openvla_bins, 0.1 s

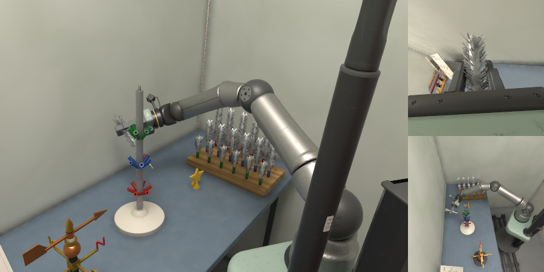R -295 -19 1228, -93 32 -20, -8 35 93, 31. Base. Camera 787, 8 -89 -45

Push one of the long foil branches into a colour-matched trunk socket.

115 132 128 128 128 128 60 128 128 128
